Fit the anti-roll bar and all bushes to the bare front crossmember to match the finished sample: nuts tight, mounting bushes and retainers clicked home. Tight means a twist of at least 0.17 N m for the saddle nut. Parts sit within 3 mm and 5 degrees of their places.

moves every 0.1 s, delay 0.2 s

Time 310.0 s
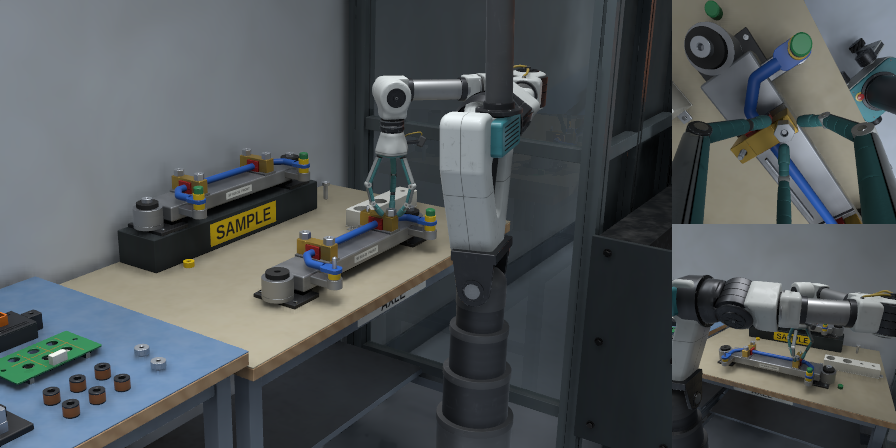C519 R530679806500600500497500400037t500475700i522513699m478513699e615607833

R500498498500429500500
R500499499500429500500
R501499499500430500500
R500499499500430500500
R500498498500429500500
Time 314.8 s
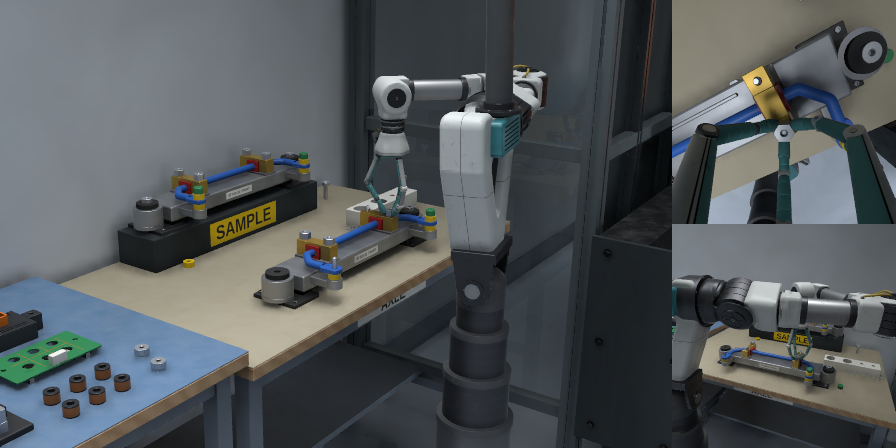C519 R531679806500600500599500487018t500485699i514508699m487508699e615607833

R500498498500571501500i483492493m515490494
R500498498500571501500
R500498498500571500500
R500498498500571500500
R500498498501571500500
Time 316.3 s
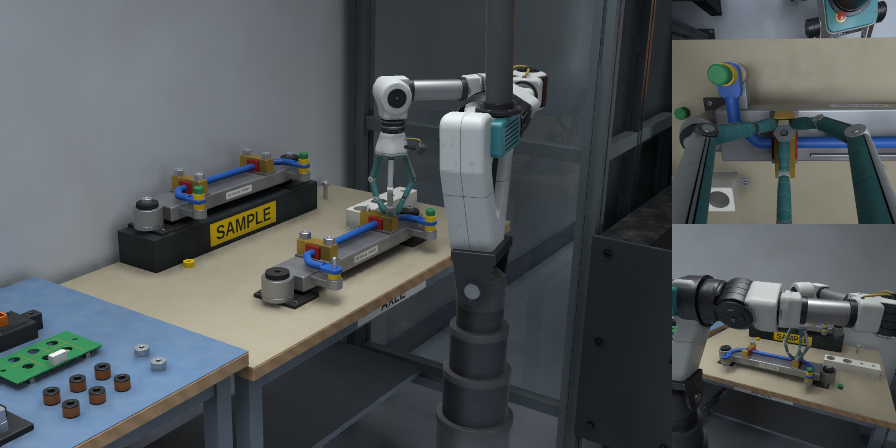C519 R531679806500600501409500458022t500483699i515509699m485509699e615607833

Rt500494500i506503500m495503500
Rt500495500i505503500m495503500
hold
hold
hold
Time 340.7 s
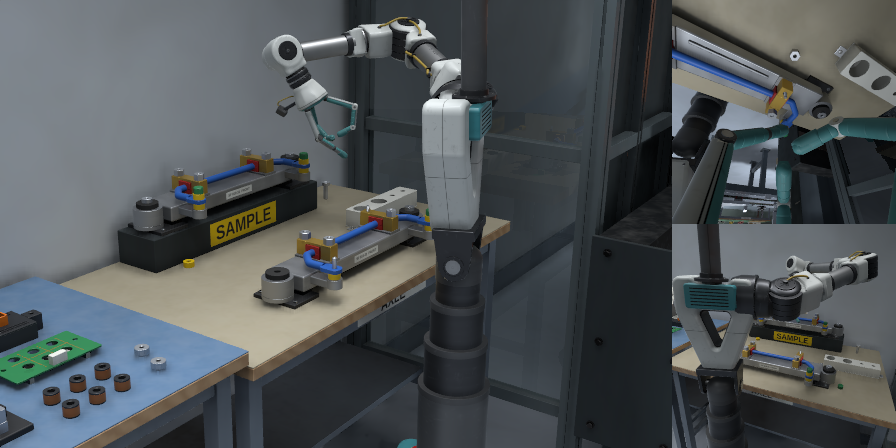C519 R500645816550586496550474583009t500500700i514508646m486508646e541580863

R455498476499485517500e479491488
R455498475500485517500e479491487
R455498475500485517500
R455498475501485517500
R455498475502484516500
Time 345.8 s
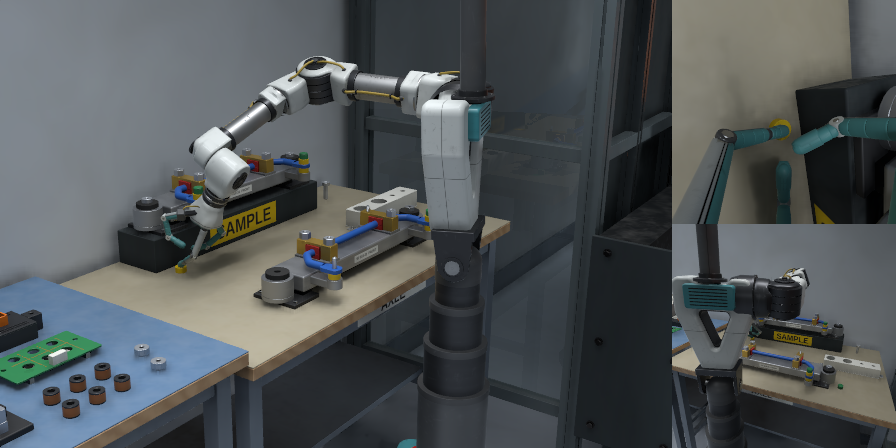C519 R404702771454586524479463591009t500501699i514508646m486508646e486599817

R495500485
hold
R499499494
R500495497t500496502
R500490498
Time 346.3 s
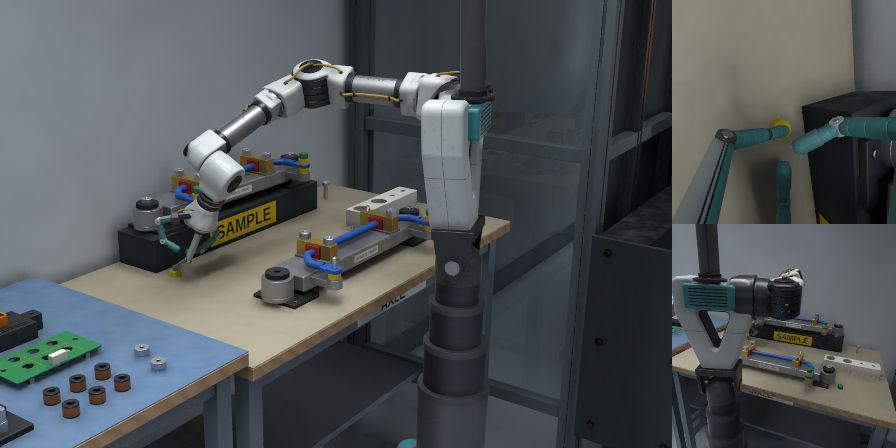C519 R402702765454586524479463591009t500501699i514508646m486508646e483600811

R500480499
R500474500t500501499
R501474499t500502499
R501479499t500502499
R501488499e501491500
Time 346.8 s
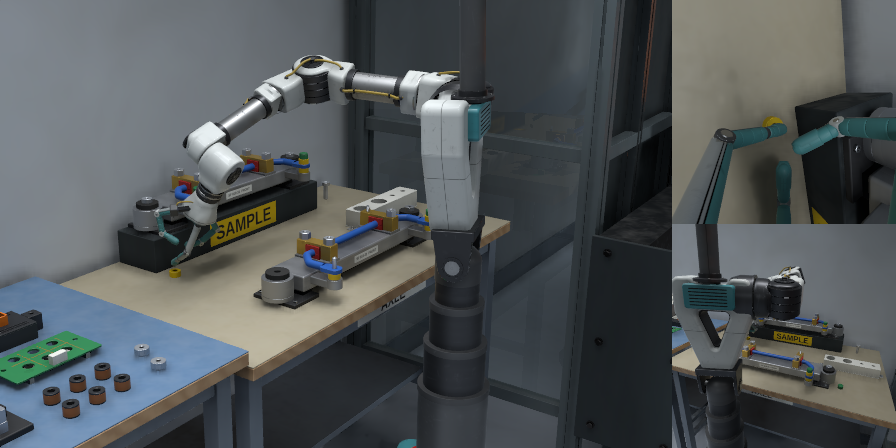C519 R402696765454586524479463591010t500498700i514508646m486508646e484598812

Re500496499
hold
hold
hold
R502496499499500499500
R504493499498500496500
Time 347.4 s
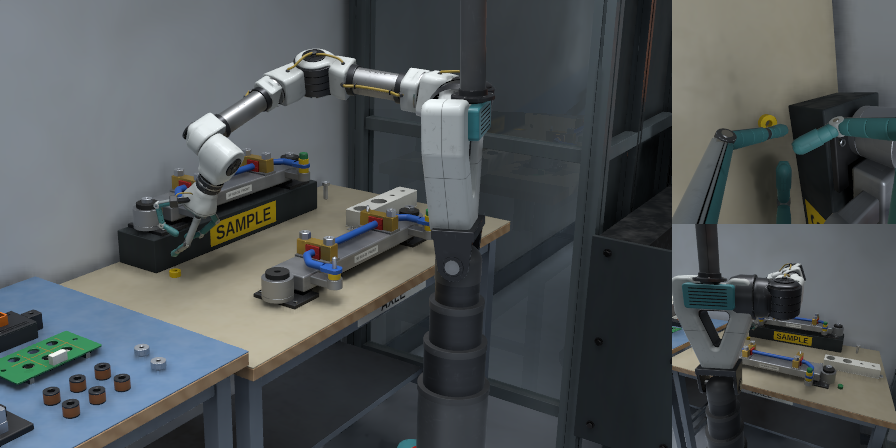C519 R402692765454586524479463591009t500499700i514508646m486508646e484594812

R508488501496500492500
R512484502494500488500
R515480502491500484500
R517478501490500482500
R517477501489500481500
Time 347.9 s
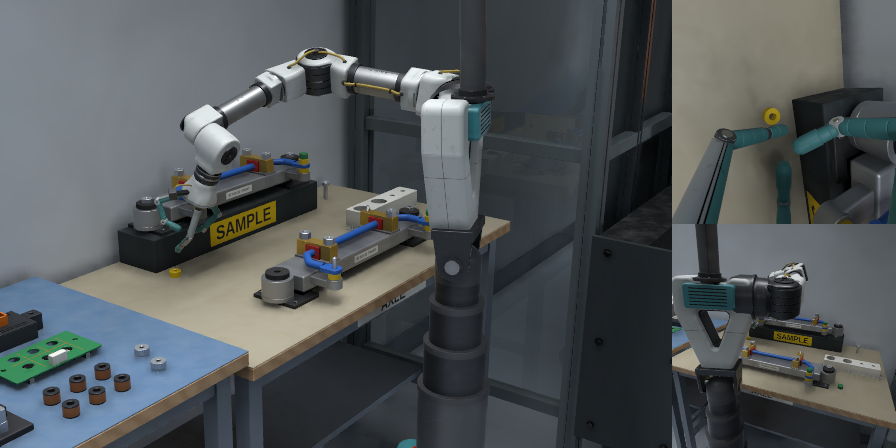C519 R405689765463591520476470592009t500499700i514508646m486508646e485593815

R518477501489500481500
R517478501489500481500
R516480501490500483500
R512485500493500487500
R509489500495500491500
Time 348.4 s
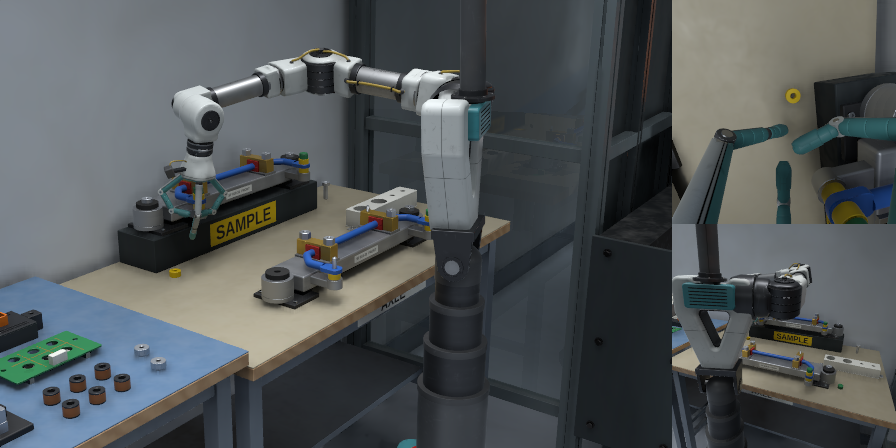C519 R414681765489599506471491595009t500499700i514508646m486508646e488594820

hold
hold
R501498499500500499500
hold
hold
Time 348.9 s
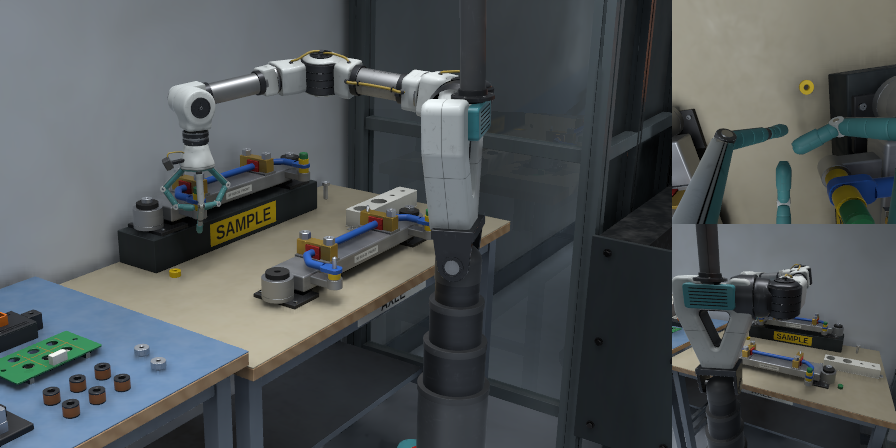C519 R417677765499600500471500596009t500499700i514508646m486508646e488595820

hold
Rt500496501i501501505m499501505
Rt500473507i512507528m487508528
Rt500447508i538522549m462523549
Rt500426502i556532545m444532546
Ri548528524m452528525
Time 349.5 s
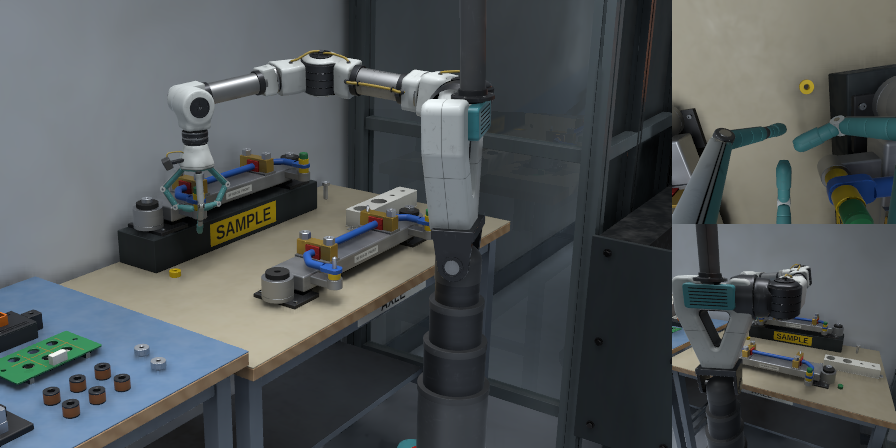C519 R417677765500600500471500596019t500492702i517510656m483510655e488595820

Rt500461493m475514506
Rt500480494i513507500m487508499
Ri508504499
Rt500495498m494503499
R501497498t500504499i494497499m506496499
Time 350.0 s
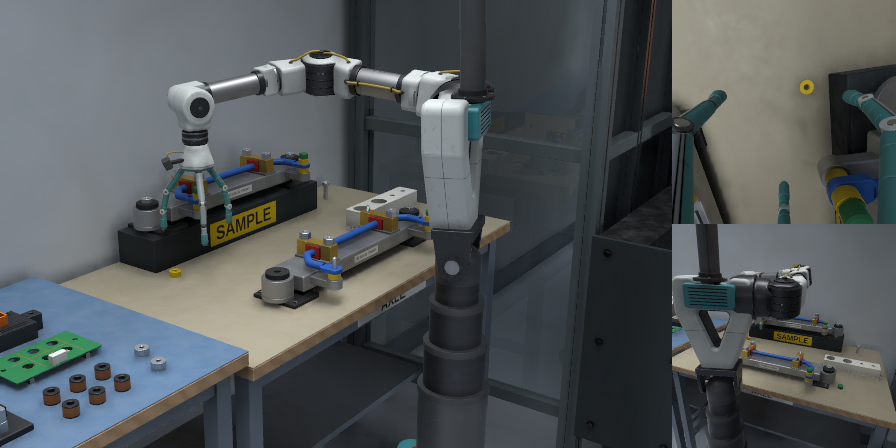C519 R417677765500600500471500596168t500409702i578545700m422545701e488595820

R501493499t500511500i490495500m510494500
R501489499t500511500i490495500m510494500
R501486499t500512500i490494500m509495500
R501485499t500511500i490494500m510494500
R501484499t500511500i490494500m510494500
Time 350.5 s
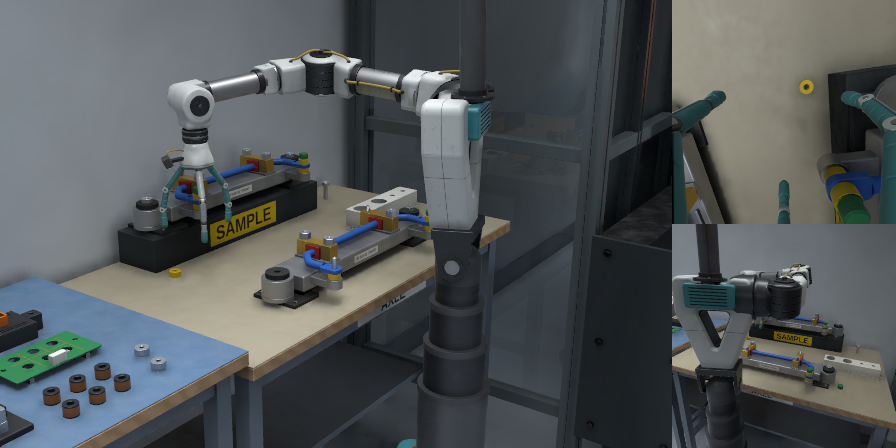C519 R417676765500600500471500596157t500414700i573543700m427542700e488594820

R501484499t500511500i490494500m510494500
R501484498t500511500i490494500m510494500
R501484498t500511500i490494500m510494500
R501484498t500511500i490494500m510494500
R500484499t500511500i490494500m510494500
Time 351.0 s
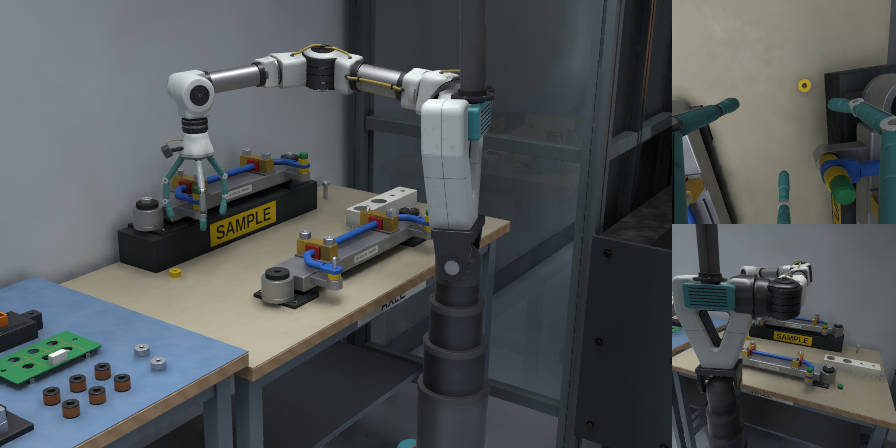C519 R417670765500600500471500596121t500432700i558533700m442533700e488591820

R500484499t500511500i490494500m510494500
R499484499500499500500t500511500i490494500m510494500
R499485498500498500500t500512500i490494500m510494500
R498485498500497500500t500512500i490494500m511494500
R497486498501496500500t500512500i489494500m511494500
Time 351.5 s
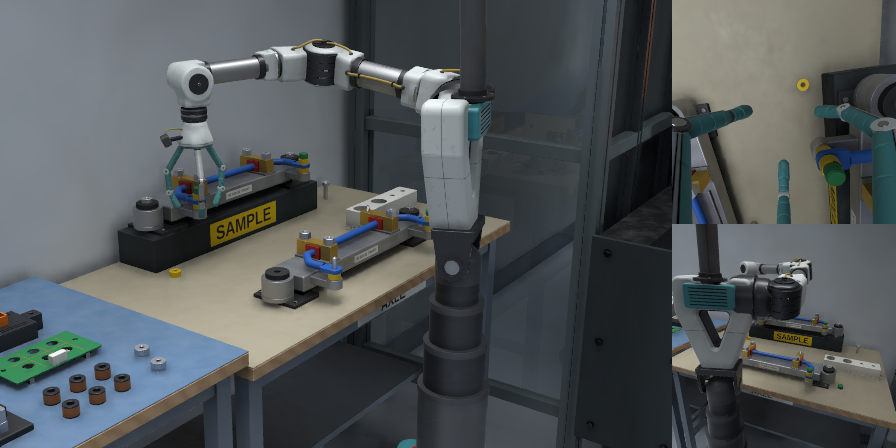C519 R417663765500600500470500596085t500450700i542524700m458524700e488589819

R495486498501496500500t500512500i489494500m511494500
R494488498500495500500t500507500i495497500m505497500
R493489499500494500500t500511498i487493497m513492497
R492492499500492500500t500503500i498499500m502499500
R491493499500492500500t500506499i493496499m507496499
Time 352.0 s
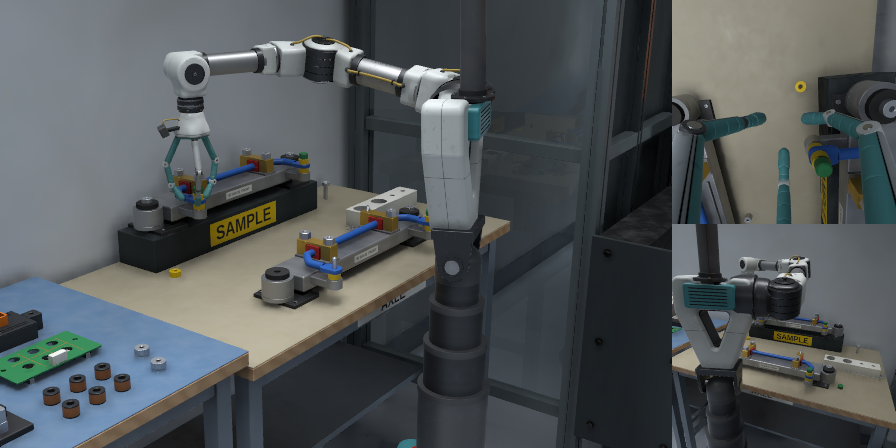C519 R415658765500600500465500594049t500469700i527515700m473515700e488586817

R491495498500491500500t500519495i478487493m522488493
R490496498500491500500t500501500i501500500m499501500
R490498498500491500500t500495502i507504502m493504502
R490499498501492500500
R490500498501492500500t500496501
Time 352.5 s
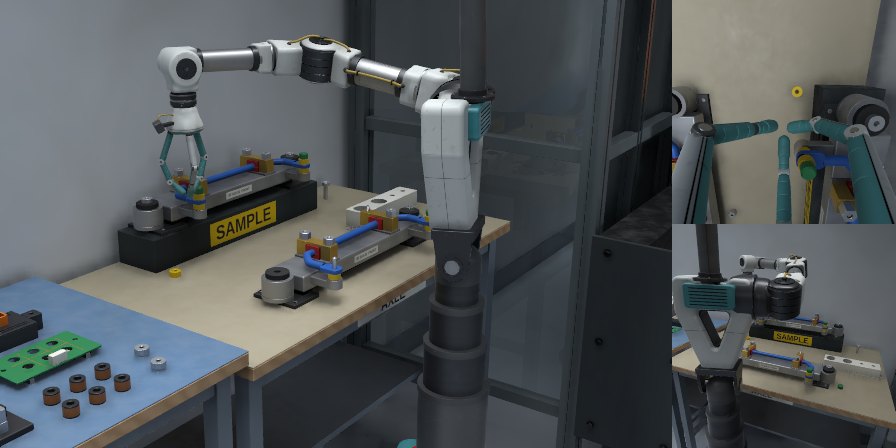C519 R411656765500600500454500589009t500486696i508505695m492505695e486586814

R490500499501491501500
R491502499500491501500
R491503498500491501500
R491505498500492500500
R492507498500493500500
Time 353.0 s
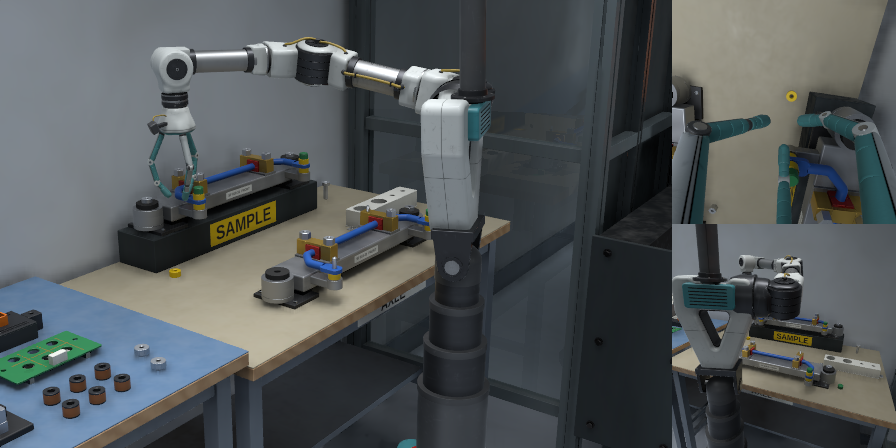C519 R407656765500600500444500583040t500474700i523513699m477513699e484587809

R493509499500494500500
R494510499500495500500
R495511499500495500500
R497512498
R498513498501497501500
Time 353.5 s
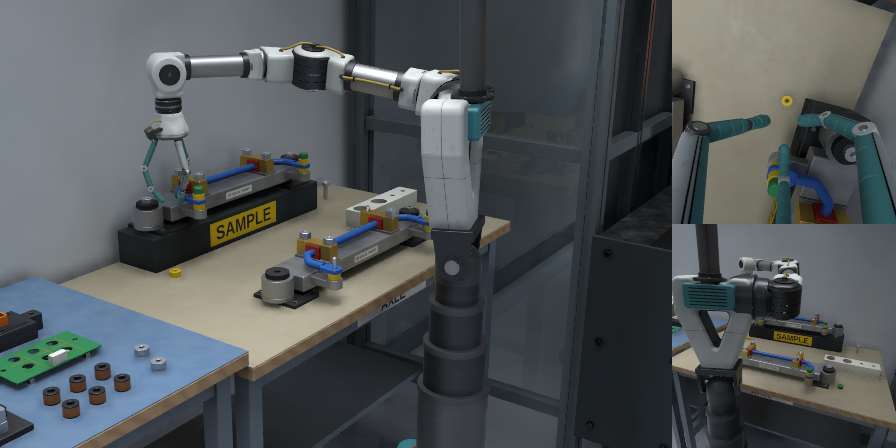C519 R403659765500600500436500576040t500473700i523513699m477513699e482590806

R499513499
R500513499
R500513499500500500500
R501513499
R501514499
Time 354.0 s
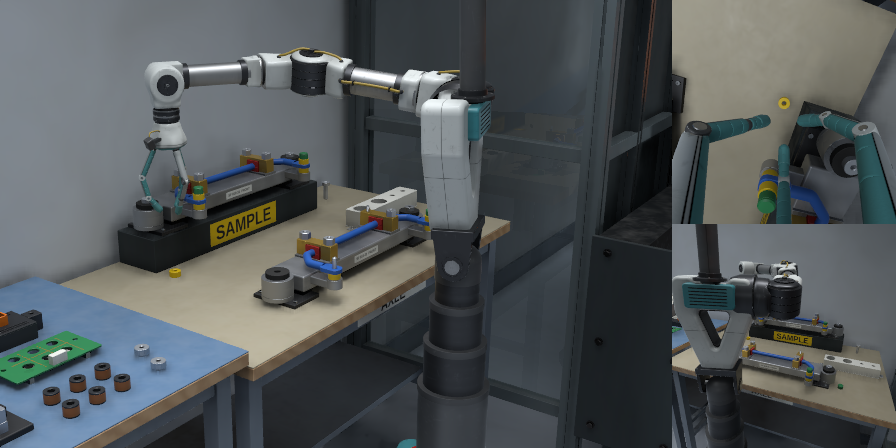C519 R402665765500600501432499574040t500473700i523513699m477513699e482593805

R501514498
R501514499
R501513499
R501513499
R501514499
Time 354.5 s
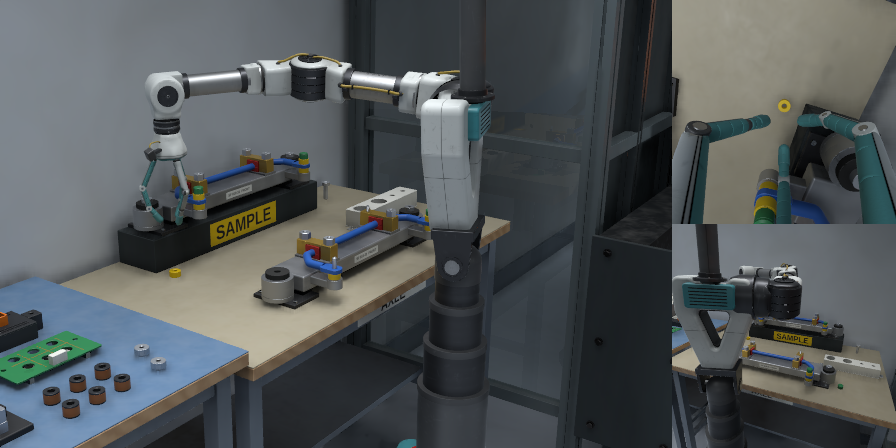C519 R402671765500600500433500574040t500473700i523513699m477513699e481596805

R501514499
R501514499
R501513498
R501513498
R501514498
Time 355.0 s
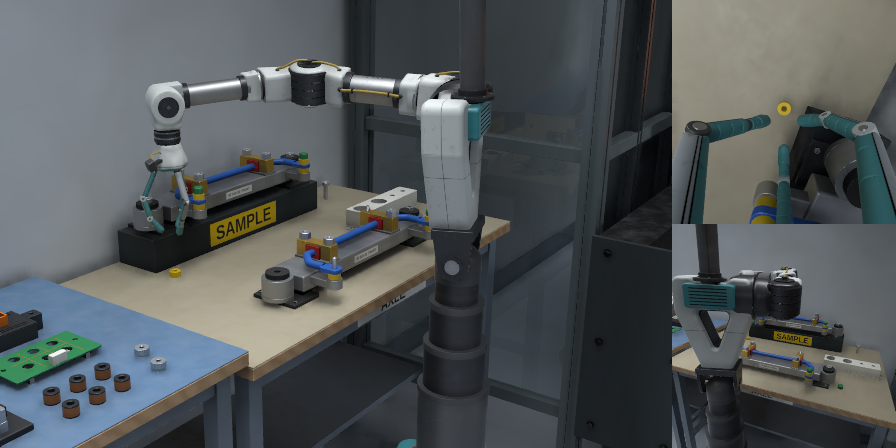C519 R402677765500600500433500574040t500473700i523513699m477513699e481599805

R501514499
R501514499
R501513499
R501513499
R501513499
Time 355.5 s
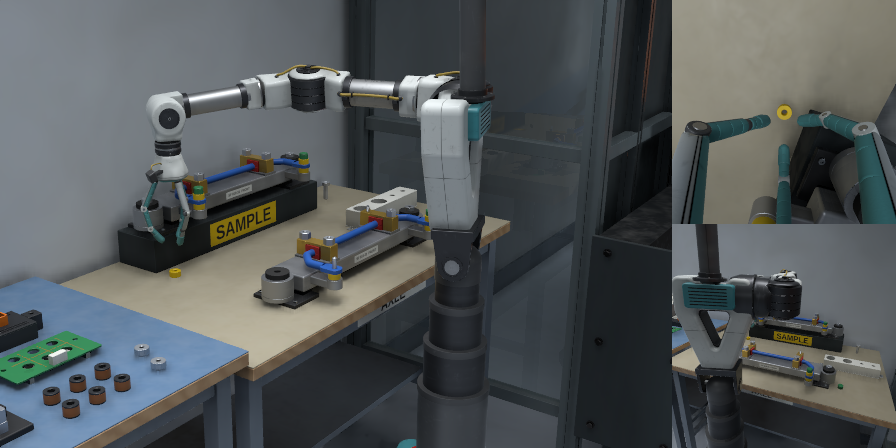C519 R402684765500600500433500574040t500473700i523513699m477513699e481602805

R501514499
R501514499
R501514499
R501513499
R501511499
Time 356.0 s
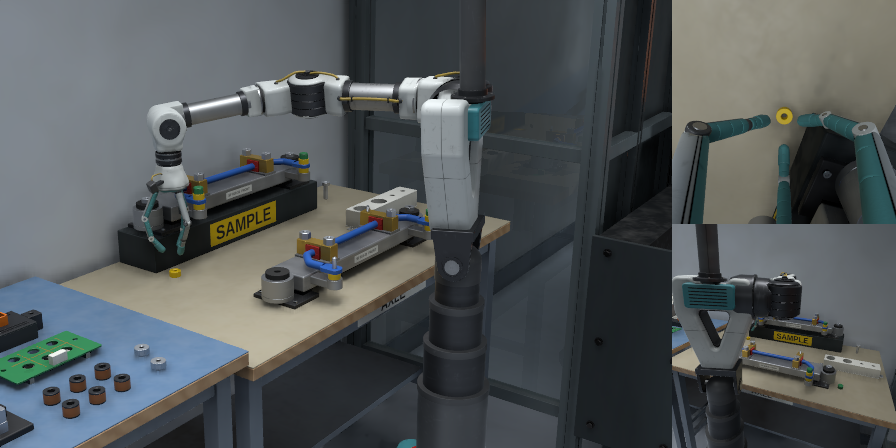C519 R402690765500600500433500574040t500473700i523513699m477513699e481606805

hold
hold
hold
hold
R501503499
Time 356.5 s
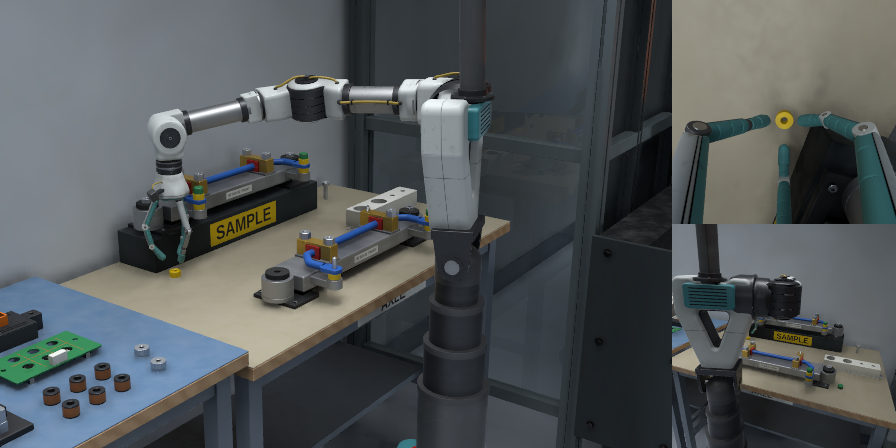C519 R402694765500600500433500574040t500473700i523513699m477513699e481608805

R501506499
R501507499
hold
hold
hold
R501503499
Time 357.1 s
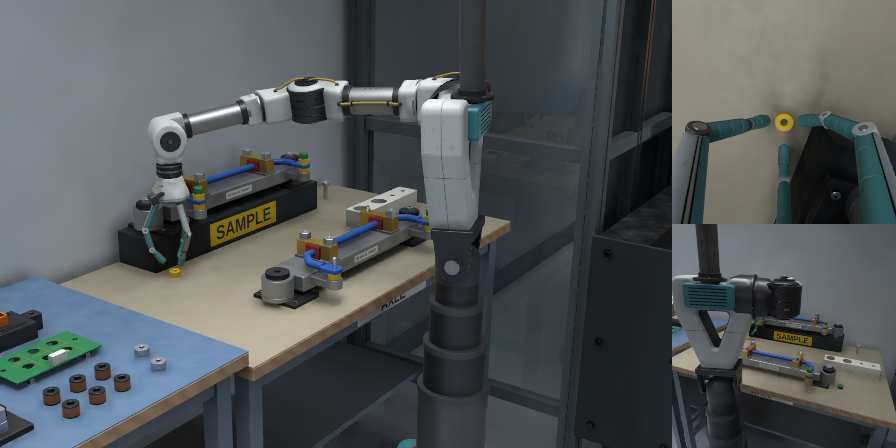C519 R402696765500600500433500574040t500473700i523513699m477513699e481609804

R500508499
R500515499
R500518499
R501517499
R501513499
R501508499
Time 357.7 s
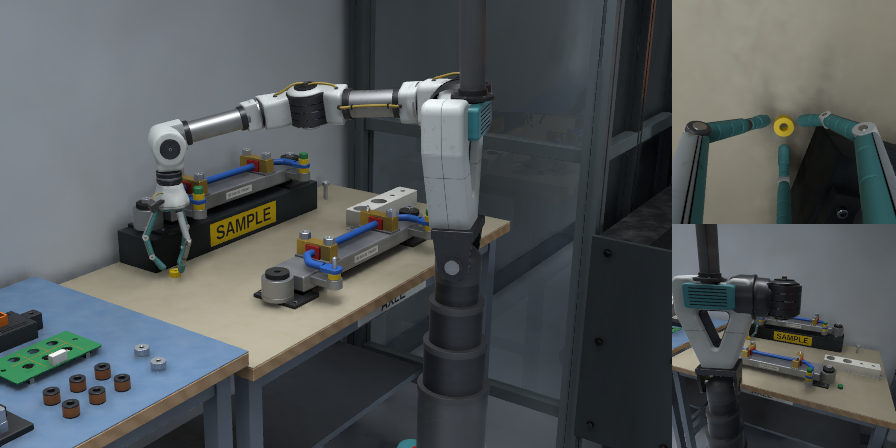C519 R401701765500600500433500574040t500473700i523513699m477513699e481612803

hold
hold
Rt500503500i498499500m502499500
Rt500506500i496498500m504498500
hold
Rt500506500i496498500m504498500
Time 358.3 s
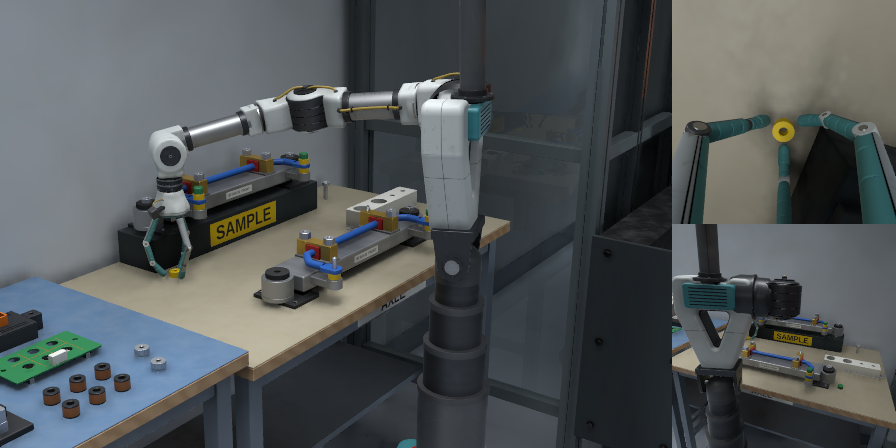C519 R401704765500600500433500574039t500474700i523513699m478513699e481614803

Rt500506500i496498500m504498500
Rt500506500i496498500m504498500
Rt500506500i496498500m504498500
Rt500504499i496497499m504497499
Rt500508497i489493496m511493496
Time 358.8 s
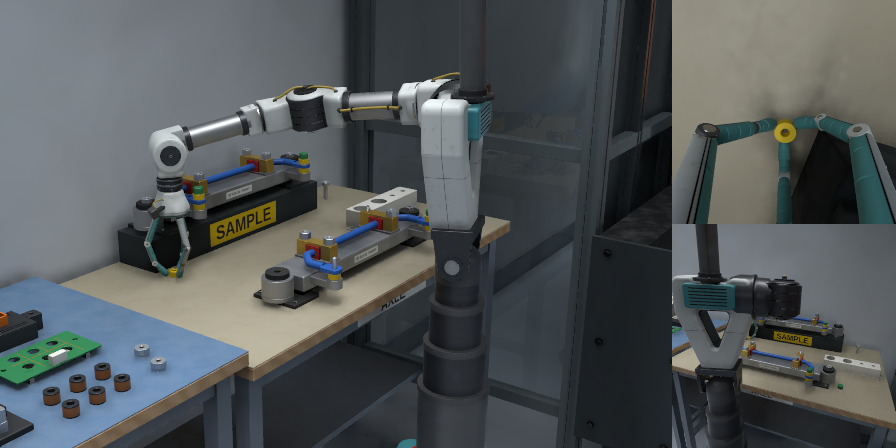C519 R401704765500600500433500574025t500483700i517510700m483510700e481614803

Rt500513495i483489493m517489493
Rt500513495i482489493m518489493
Ri482490493m517490493
hold
hold
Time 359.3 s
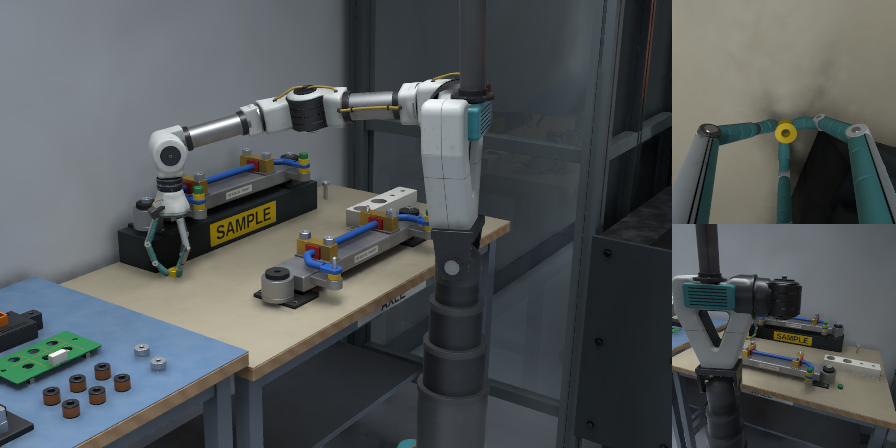C519 R401704765500600500433500574021t500486699i516509699m485509699e481614803

R501492498
R501482498
R501465499
R501450499
R501438499e501465504
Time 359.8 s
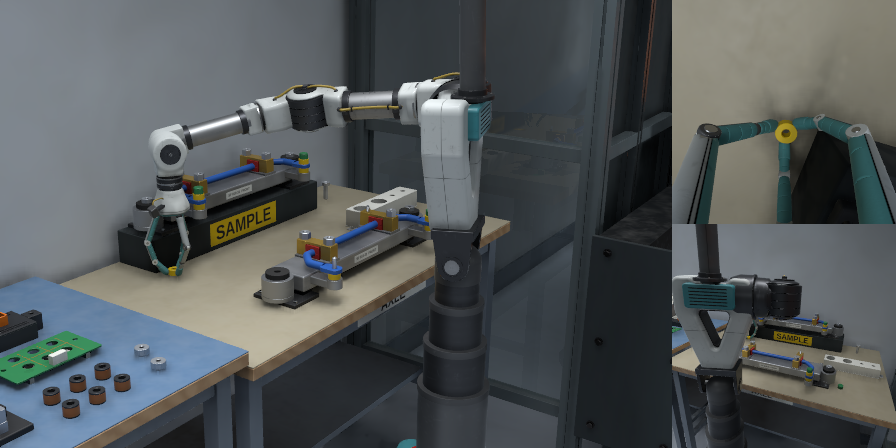C519 R401702765500600500433500574021t500486699i516509699m485509699e481613803

R501432499
R502432498
R505436497
R513446494
R524457490
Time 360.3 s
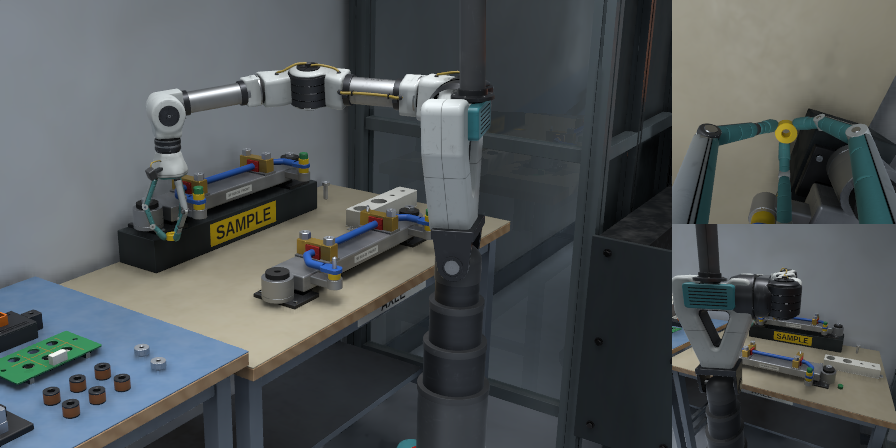C519 R401679765499600500433499574021t500486699i516509699m485509699e481599805

R538472484
R548484480
R557494476i482491493
R562497474
R566499472
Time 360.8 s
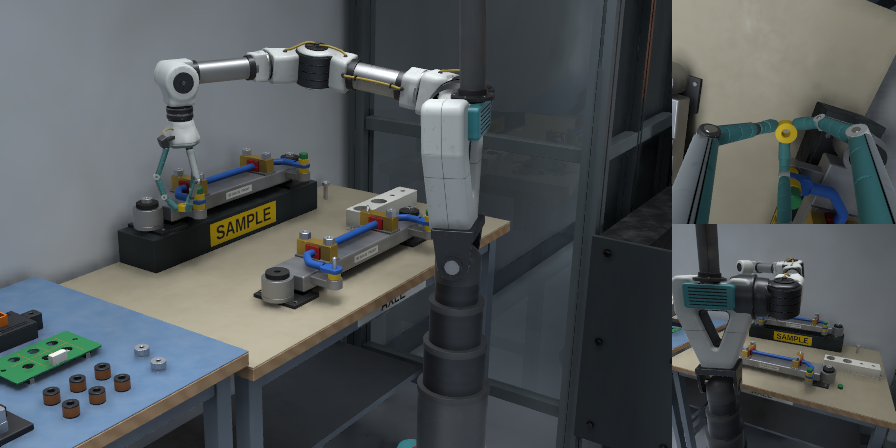C519 R412662761499600501433499574021t500486699i516509699m485509699e485589813

R567499472
R567499472e511493516
R567499472e509493512
R567499472e507492508
R567499471e505492505
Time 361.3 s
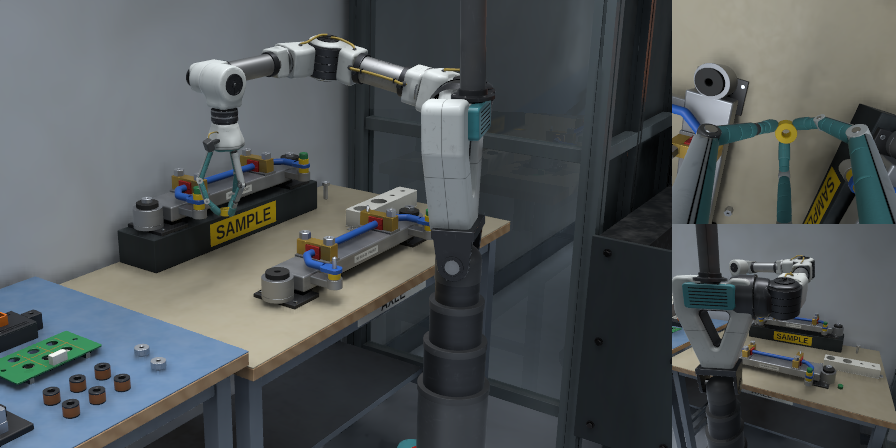C519 R439662750499600501433499574021t500486699i516510699m485509699e491585823

R567499472
R567499472t500511496i482491493m517491493
R567499472
R566499472
R562502473e494492487
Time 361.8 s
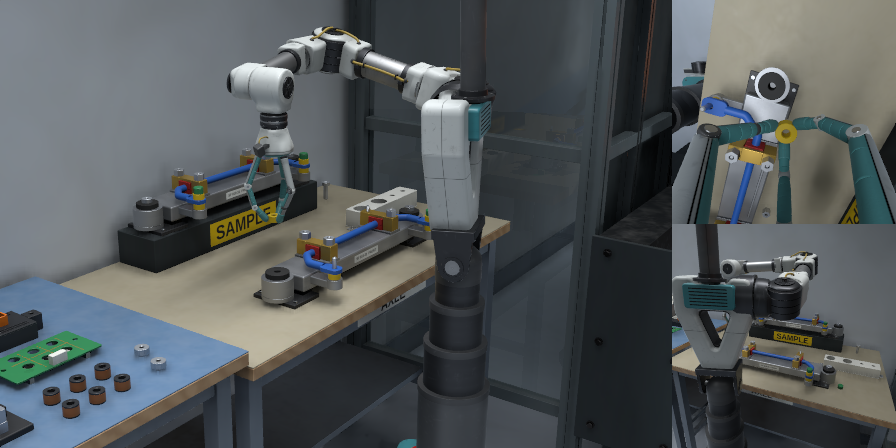C519 R467662740499600501433499574021t500486699i516510699m485509699e493581824

R557507475e492495485
R547519480e490502483
R536529485e489511487
R522532490e490516491
R511527494e493516496
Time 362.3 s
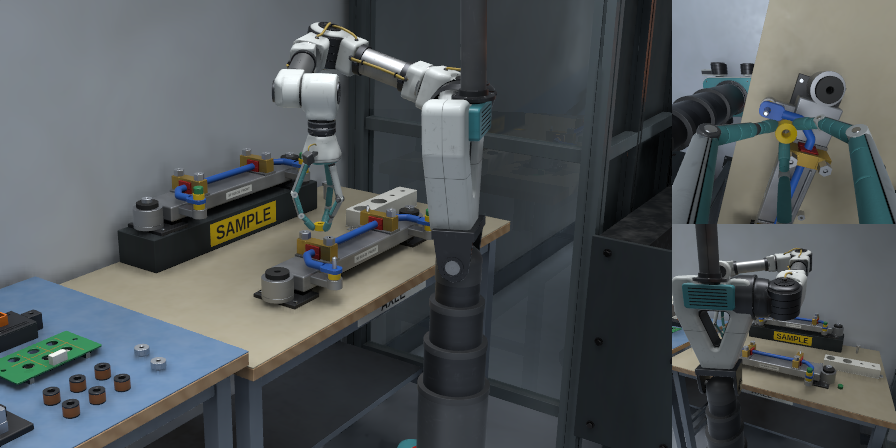C519 R492664730499600501433499574021t500486699i516510699m485509699e490578817

R504517497e497509500
Rm518492494e499505502
hold
hold
R501500499
